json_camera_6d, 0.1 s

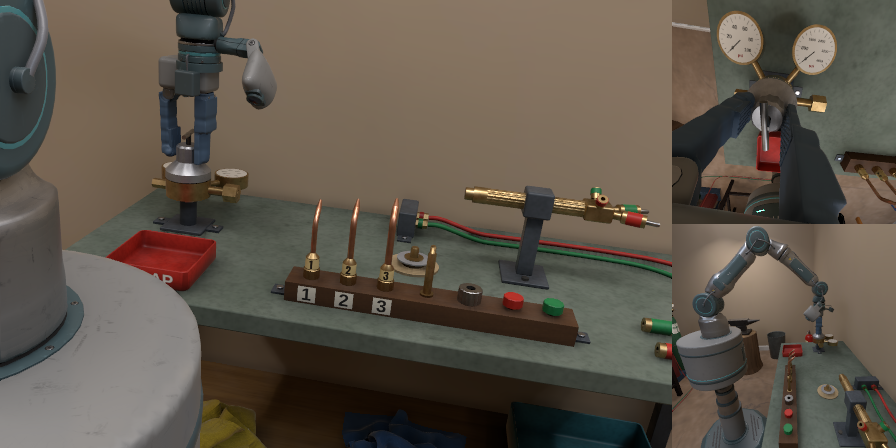R -218 -109 1017, -9 93 36, 94 19 -28, 38. Camera 404, 9 -93 -36
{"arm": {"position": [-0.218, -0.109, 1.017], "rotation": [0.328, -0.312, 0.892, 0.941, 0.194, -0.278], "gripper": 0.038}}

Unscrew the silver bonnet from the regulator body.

{"arm": {"position": [-0.217, -0.110, 1.018], "rotation": [0.335, -0.315, 0.888, 0.938, 0.201, -0.283], "gripper": 0.072}}
